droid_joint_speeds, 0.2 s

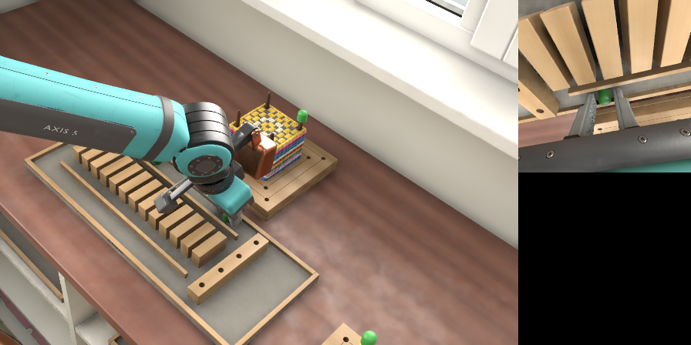R joints 36 -4 120 13 47 -34, 550 -317 825, 34 -5 -94, 16 99 0, 27. Camera -34 -667 1593, 64 33 -70, 55 -83 11

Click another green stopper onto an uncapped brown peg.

[0.00, 0.01, 0.00, 0.00, 0.00, 0.01, 1.00]
